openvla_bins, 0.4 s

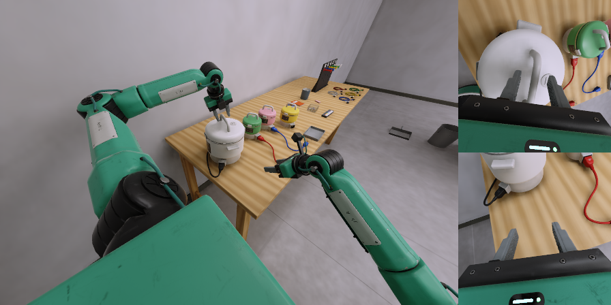R 178 53 614, -42 10 90, 82 -38 42, 60. L -30 -176 735, 17 53 83, 90 -43 9, 47. Camera 1389, 0 -76 -66

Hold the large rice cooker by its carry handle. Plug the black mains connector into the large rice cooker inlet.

128 128 128 128 128 128 140 120 103 88 128 128 128 140
